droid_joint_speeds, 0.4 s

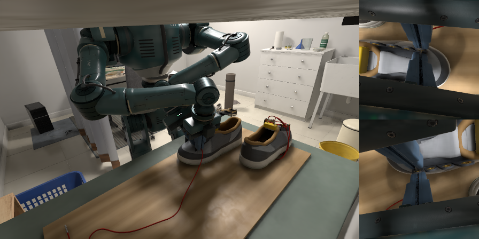R joints 63 19 -76 86 -102 94 66, 423 -40 91, -23 7 -97, 3 100 6, 3. L joints 84 -6 -114 100 -125 94 -77, 389 -39 91, 52 24 -82, -9 -94 -32, 2. Torso joints 494. Base. Camera 832 -354 447, -77 46 -45, 53 85 -6

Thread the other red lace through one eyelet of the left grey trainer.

[0.00, -0.01, 0.00, -0.01, 0.00, 0.00, -0.02, 0.89, 0.00, 0.00, 0.00, 0.00, 0.00, 0.00, 0.00, 1.00, 0.000, 0.000, 0.000, 0.000]
